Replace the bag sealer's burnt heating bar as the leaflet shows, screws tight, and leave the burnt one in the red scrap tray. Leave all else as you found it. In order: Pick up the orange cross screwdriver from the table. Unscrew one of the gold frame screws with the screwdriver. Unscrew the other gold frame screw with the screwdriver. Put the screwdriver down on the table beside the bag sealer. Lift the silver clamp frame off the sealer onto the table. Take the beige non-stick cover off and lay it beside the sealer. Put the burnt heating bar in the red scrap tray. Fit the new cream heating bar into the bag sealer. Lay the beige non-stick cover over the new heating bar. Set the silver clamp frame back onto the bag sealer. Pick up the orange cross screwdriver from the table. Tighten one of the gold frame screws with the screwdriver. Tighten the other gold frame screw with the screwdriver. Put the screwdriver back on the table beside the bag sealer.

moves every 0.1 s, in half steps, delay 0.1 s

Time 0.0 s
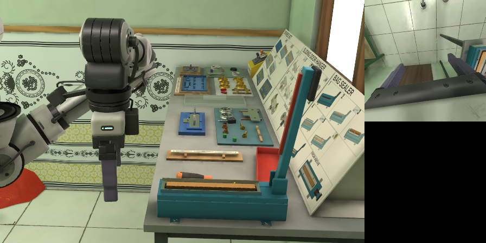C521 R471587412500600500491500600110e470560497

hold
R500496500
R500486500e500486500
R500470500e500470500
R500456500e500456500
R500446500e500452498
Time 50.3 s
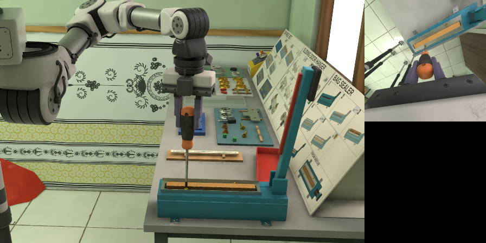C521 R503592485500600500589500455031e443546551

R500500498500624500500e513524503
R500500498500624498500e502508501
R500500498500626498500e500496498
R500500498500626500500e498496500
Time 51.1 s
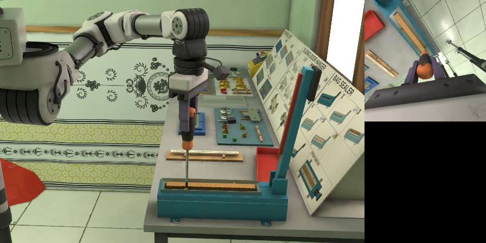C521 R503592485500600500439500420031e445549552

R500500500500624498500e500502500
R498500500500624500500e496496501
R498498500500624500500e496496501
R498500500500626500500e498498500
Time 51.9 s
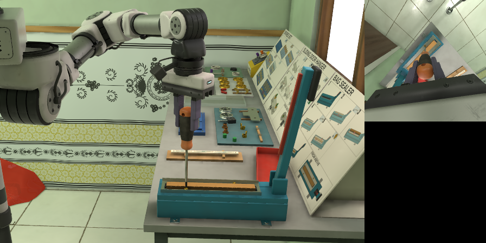C521 R502592485500600500433500574031e444550552

R500502502500626500500e498498500
R502504501500618500500e503510503
R500510500500576500500
R500512500500522500500
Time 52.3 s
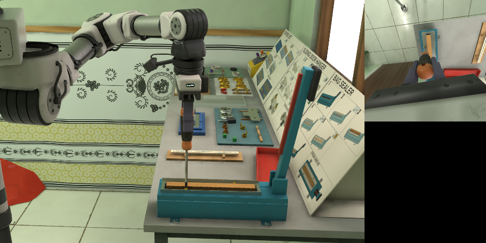C521 R503592486500600500509500600031e445551552

R500510500500458500500
R500506500500408500500
R500506498500380500500
R500506498500372502500e483456492
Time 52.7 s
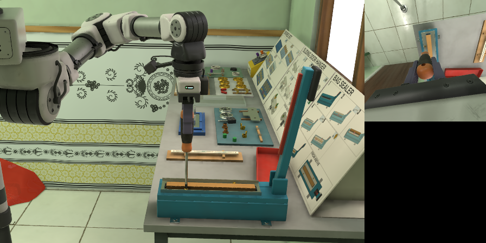C521 R502593485500600500474500597031e442546552

R500506500500372502500
R500506500500372502500e490470492
R500506500500374502500e494480493
R501506498502374501500e502500501
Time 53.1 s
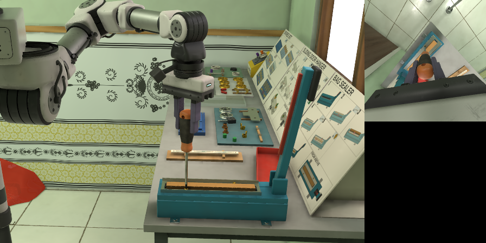C521 R503593485500600500409500541031e440539550

R502506500500372502500e501496498
R502506500500372502500e504500499
R502506501500372500500e500502500
R502506501502374500500e500500500
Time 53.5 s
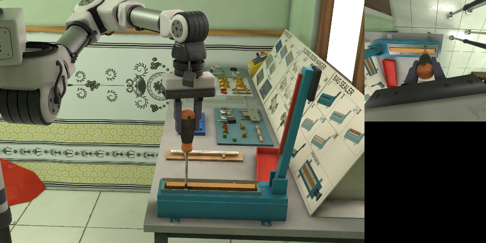C521 R503593485500600500410500457031e440539550

R502506501500372500500e500506502
R500506502500372500500e500506502
R500506502500372502500e502506501
R500506502500374502500e502506501
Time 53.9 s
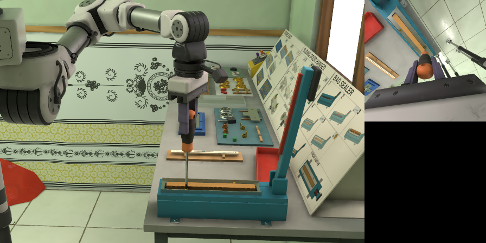C521 R503593485500600500476500403031e440539550

R500506502500374502500e501498498
R500506502502374500500e500504502
R500506502502372500500e498498500
R500506502500372502500e499504502
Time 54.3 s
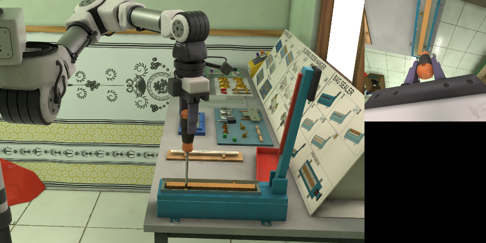C521 R503593485500600500558500419031e440540550

R499506502500372502500e496496499
R499506502500380500500e491486496
R499506502500422500500
R500506502500466500500
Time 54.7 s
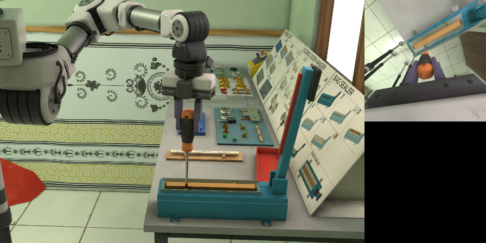C521 R503593486500600500599500489031e439537549

hold
hold
hold
R500492500
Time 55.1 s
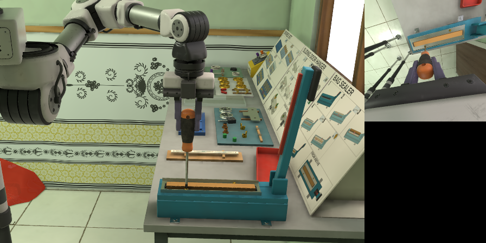C521 R503593486500600499600500495031e439537549

R500478500502502500500
R502470501502508500500
R504474501500520500500
R511480503500546500500
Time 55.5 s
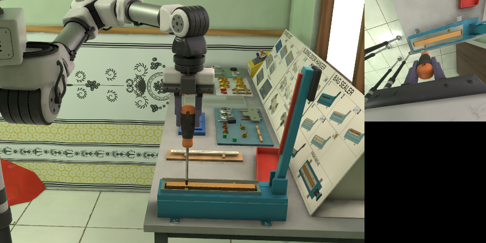C521 R503589486500600500600500491031e439535549

R517486504500570500500
R522492505500592500500e535550510
R524496506500606500500
R525498508500612500500e530536503
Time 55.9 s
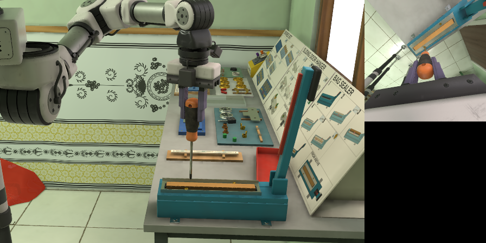C521 R507587487500600500582500443031e445544550

R525500508500612500500e520512497
R525500508500612500500e514502497
R527498508500614500500e516504496
R527498508500614498500e511498495
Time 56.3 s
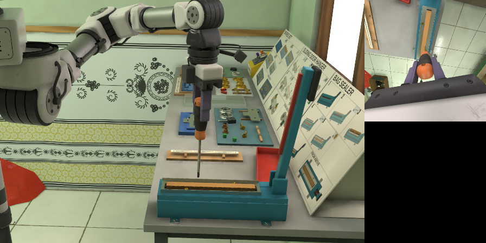C521 R512586488500600500517500401031e449546549

R524500506500614498500e513500495
R524498506500614500500e511494495
R525498508500614500500e515500494
R527498508500612500500e516506496
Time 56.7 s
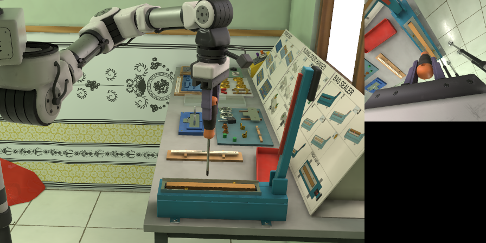C521 R517586490500600500441500419031e451545548

R525500508500612500500e513500495
R527500508500614500500e516506496
R525498508500614500500e513494493
R525498508500614500500e517504494
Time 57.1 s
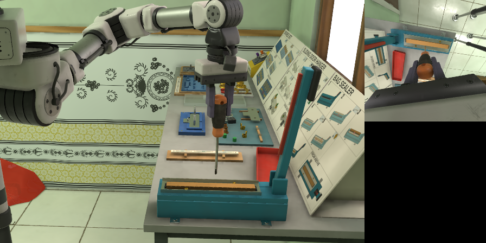C521 R522586491500600500401500485031e455546547

R524498506500614500500e515496492
R526498506500614498500e513500495
R527498508500612500500e513500495
R525500508500612500500e513496493
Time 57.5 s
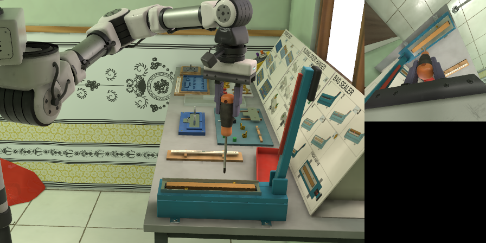C521 R528586493500600500420500560031e458546546

R524500506500610500500e515500492
R520498507500596500500
R516498506500576500500e511504495
R509500504500544500500e503496497
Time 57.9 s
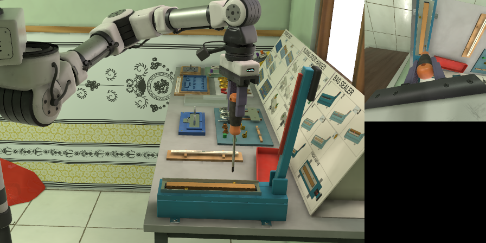C521 R532586494500600500479500598031e460547545

Re500494498
R500498498500504500500
hold
hold
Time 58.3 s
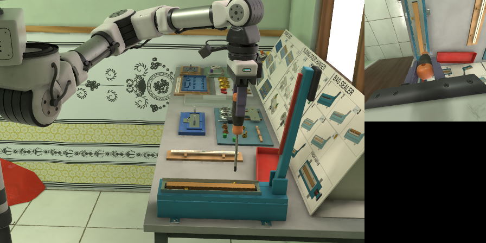C521 R533585495500600500493500600031e460546544

R500500500
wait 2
R500520500
R498536499
R498538499
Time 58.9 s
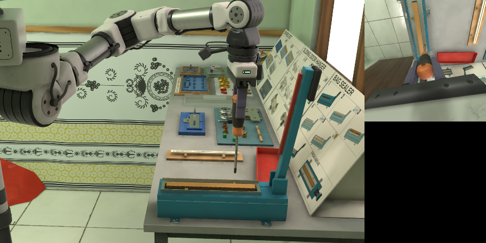C521 R533589495500600500493500600031e460548545

R500528500
R500522500
R500518500500492500500
R500512498500452500500
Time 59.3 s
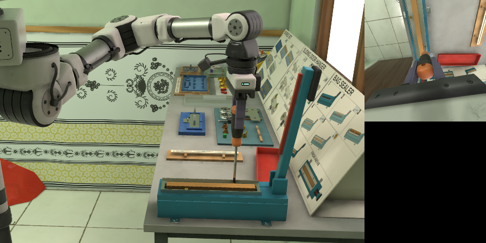C521 R533594494500600500491500600031e460550546

R500506498500406500500
R500506498500380500500
R500506500500374500500
R500506500500374500500
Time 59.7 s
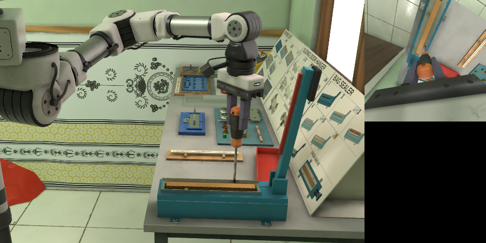C521 R533594494500600500427500568031e459545545

R500506500500374500500
R502506500500374500500e494474493
R502506500500374502500e500492498
R502506500500374502500
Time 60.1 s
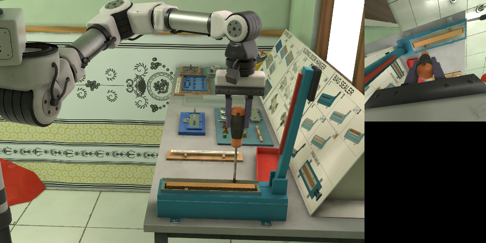C521 R533594494500600500401500488031e458540544

R502506500500374500500e502504501
R500506500500374500500
R502506501500374500500e503512503
R502506501498372500500e500506502
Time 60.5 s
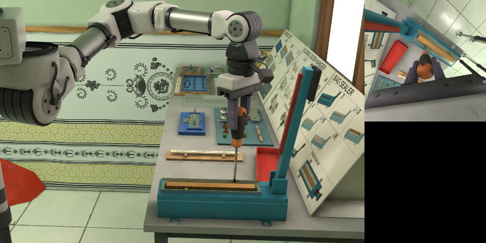C521 R533594494501600500446501416031e458539543

R502506501498372500500e500500500
R500506502500374500500e500502500
R500506502500374500500
R500506502500374500500e500508502
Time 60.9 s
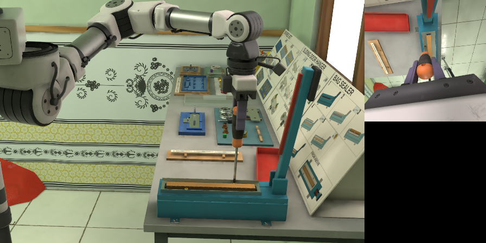C521 R533594494500600501530500405031e458539543

R500508502498374500500
R500506502500374500500e501510504
R500506502500374500500e500504502
R500506502500374500500e501508504
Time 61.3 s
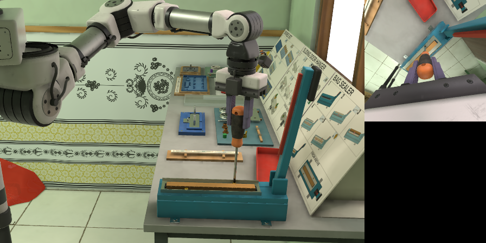C521 R533594494500600500592500462031e458540543

R499508502500380500500e499508504
R500508500500422500500
R500508500500468500500
hold
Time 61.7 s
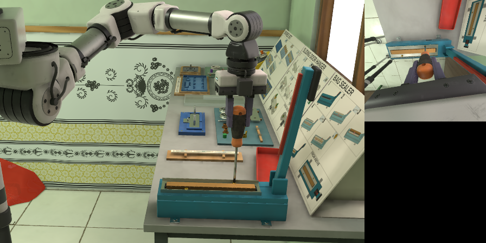C521 R533594495500600500599500517031e458540544

R500508502498498500500
hold
hold
R500498500500500500500
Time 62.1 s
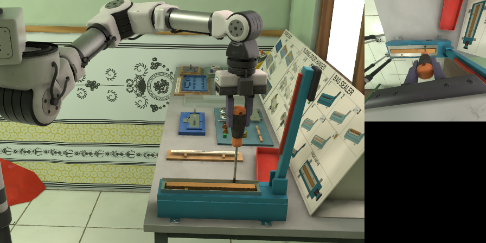C521 R533594495500600500598500518031e458540544

R502490500500508500500
R501488498500548500500
R501492498500594500500
R500498498500620500500
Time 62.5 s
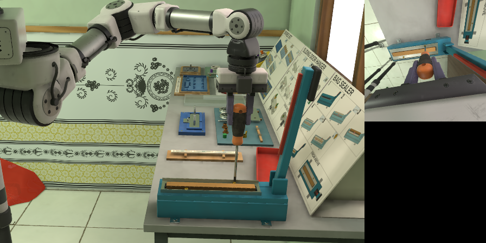C521 R533592494500600500599500486031e459542544

R502500500500624500500e512540507
R501498498500624500500
R500500498500624500500
R499500496500624500500e503516503
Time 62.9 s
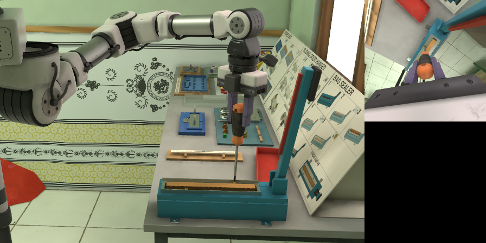C521 R533592494500600500553500415031e461549545

R500500498500624500500e500500500
R500498498500624500500
R498500499498624500500e498500500
R498500499498626500500e496496501
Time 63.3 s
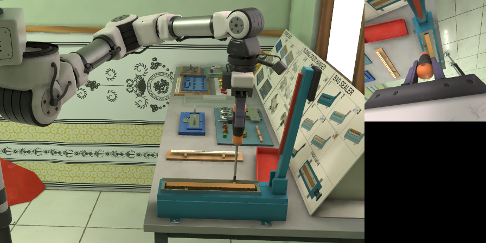C521 R533592494500600500469500405031e461550545

R498500500500626500500
R498500500500626500500e498498500
R498500500500624500500e496496501
R499498502500624500500
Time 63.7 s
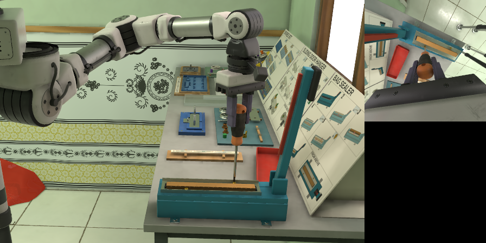C521 R533592494500600500407500463031e461549545

R498500500498624500500e500500500
R500500500498626500500e498496500
R499498502500624500500
R499500502500624500500e498498500
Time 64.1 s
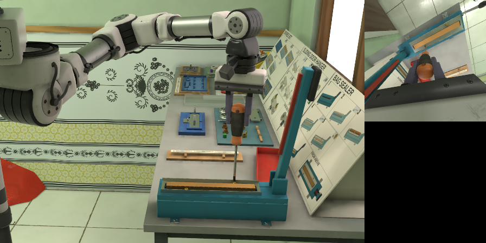C521 R533592494500600500412500548031e461550546

R500502502500626500500e498498500
R500502502500626500500
R500504500500616500500e498498500
R500510500500576500500e494486500
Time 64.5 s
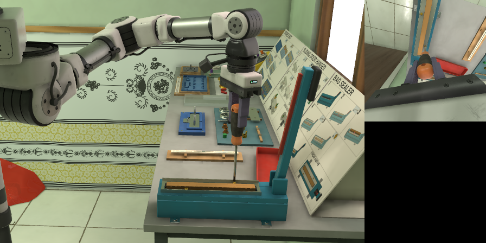C521 R533593494500600500479500598031e461551546

R500512502500524500500
R500508500500458500500
R500504500500406500500
R500504498500380500500
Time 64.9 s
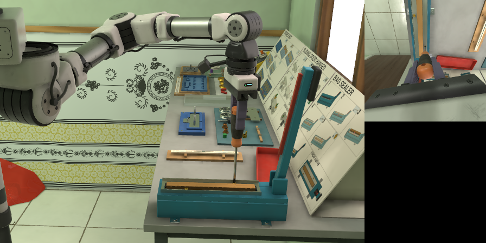C521 R533594494500600500462500593031e459547545

R500504498500374500500e495484497
R500506498500372500500
R500506500500372500500
R500506500500372500500
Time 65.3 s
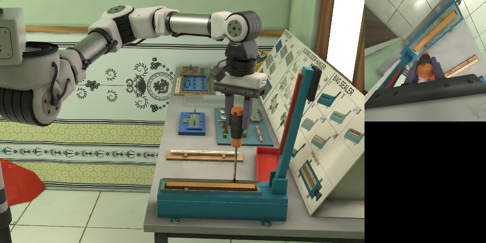C521 R533594494500600500405500531031e458542544

R502506500500372502500e499490496
R502506500500374502500
R502506500500374502500e504502499
R500506500500372500500e500504502
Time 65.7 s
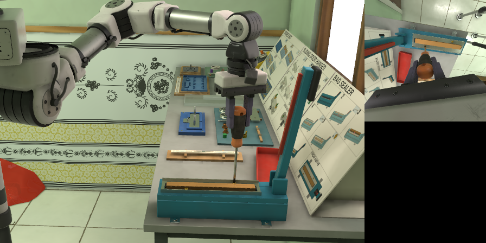C521 R533594494500600500415500447031e458539543

R500506502500372500500e500506502
R500506502498372500500e500506502
R502506501498372500500
R502506501500374502500e502504501
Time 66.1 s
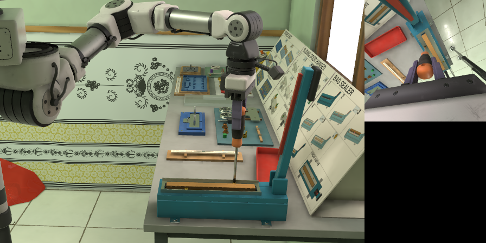C521 R533594494500600500487500401031e458539543

R500506502500374502500e502506501
R500506502500372500500e500506502
R500506502500372500500e499504502
R500506502500372500500e498498500
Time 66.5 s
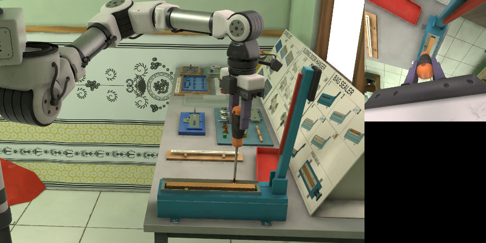C521 R533594494500600500568500426031e458540543

R500506502500372500500e496494499
R499506502500372500500e499510504
R498506500500382500500
R500506500500422500500
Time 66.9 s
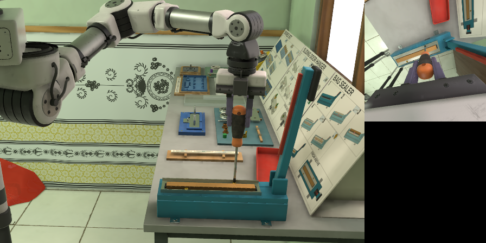C521 R533594495500600500600500503031e458539543

R500506500500466500500
hold
hold
R500496500
R500490500500506500500e500506502
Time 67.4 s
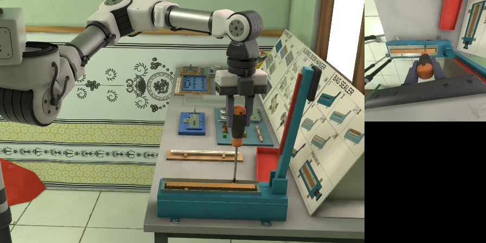C521 R533594495500600500598500517031e457538543

R502488500500548500500
R502494500500594500500
R501498498498618500500
R501500498500624500500
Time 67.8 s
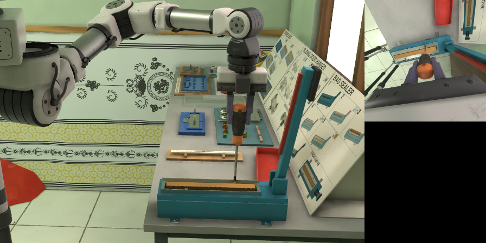C521 R533592494500600500597500475031e459543544

R500500498500624500500
R500500498500626500500
R500500498500624500500
R500500498500624500500e504510501
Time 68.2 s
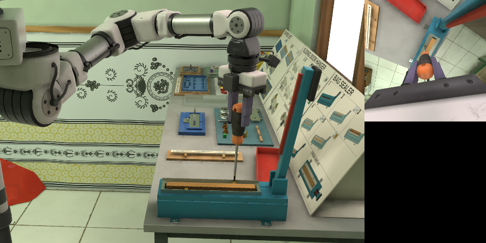C521 R533592494500600500543500410031e461549545

R500500498498624500500
R498498499498626500500e502512501
R498500499498626500500e496496501
R498500500500626500500
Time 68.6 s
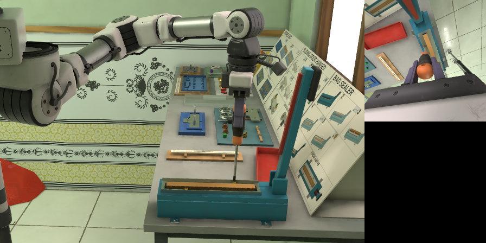C521 R533592494500600500459500409031e461550545

R498498500500624500500e499504502
R498500500500624500500e494494501
R498500500500624500500
R498500500500626500500e497502503
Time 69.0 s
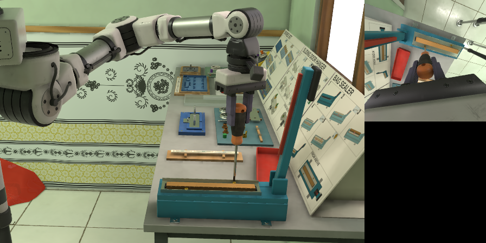C521 R533592494500600500404500473031e461550545

R500500500498626500500e496496501
R500498502500624500500
R499498502500624500500e500502500
R500500502500626500500e498498500
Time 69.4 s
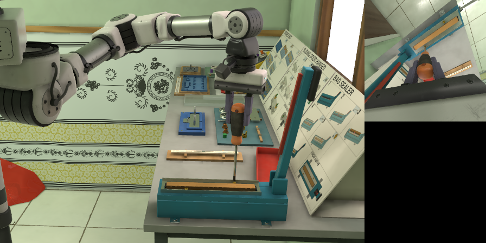C521 R533592494500600500418500557031e461550546

R500502502500626500500
R500506502500616500500
R500512500500576500500
R500514500500524500500
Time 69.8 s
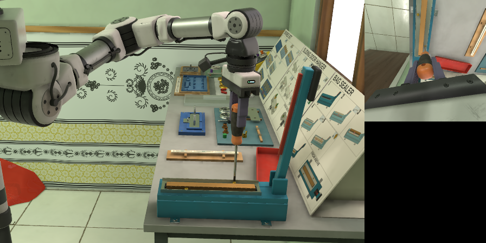C521 R533593495500600500486500599031e461553546

R500508498500458500500
R500504498500406500500
R500504500500378500500
R500506500500374500500e489464497
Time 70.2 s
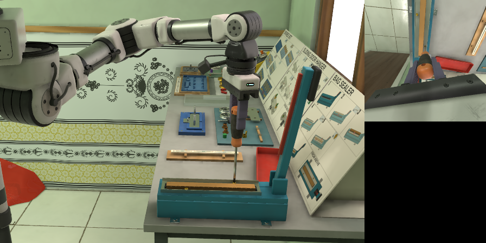C521 R533594494500600500453500588031e460550546

R500506498500374500500
R500506498500372500500e495476495
R502506500500372502500
R502506500500372502500
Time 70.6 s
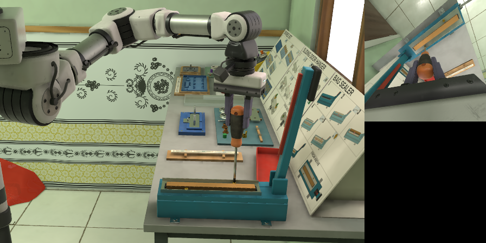C521 R533594494501600500402500520031e459544545

R500506500500372500500
R500506500500372500500e493478496
R500506502500374500500e500500500
R502506501499374502500
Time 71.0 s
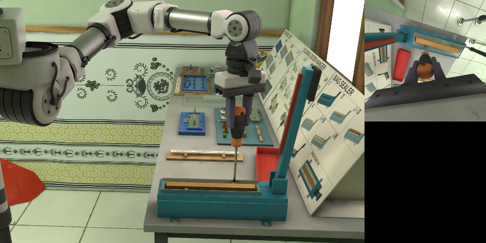C521 R533594494501600500422501438031e458540543

R502506501500372500500e502508501
R500506500500372500500
R500506500500372500500e503512503
R500506502498372500500e500504502
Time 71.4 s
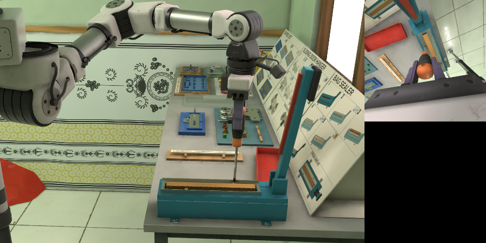C521 R533593494500600501498501400031e458539543

R500506502498372500500e500506502
R500506502498372500500e500502500
R500506502500374500500e498500500
R500506502500374500500e498494499
